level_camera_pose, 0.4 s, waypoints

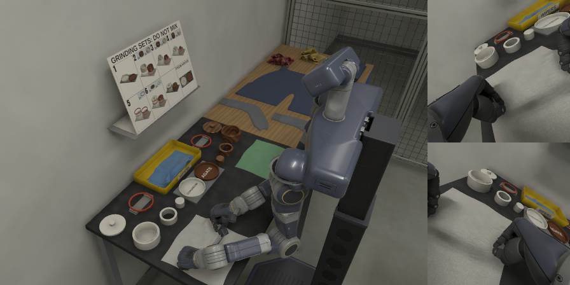R 21 1155 885, -10 98 -15, -87 -2 50, 0, tips 14 36 124, 17 48 124, 7 43 73, -10 40 65, -21 39 59. L -67 1155 731, 7 99 16, 87 2 -50, 0, tips 15 -34 124, 17 -47 124, 6 -44 74, -10 -40 66, -21 -39 59. Base. Camera 1170, 0 63 78, 100 -1 0
R505789471490598485413498550000t500500500i500500500m500500500r500500500l500500500 L483789433507599516587502450000t500500500i500500500m500500500r500500500l500500500 B500500500

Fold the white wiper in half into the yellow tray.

R506789471490598485413498550001t501508501m500500501r500500501l500500501 L483789433506599516587502450000t500498500i500503499r501500500
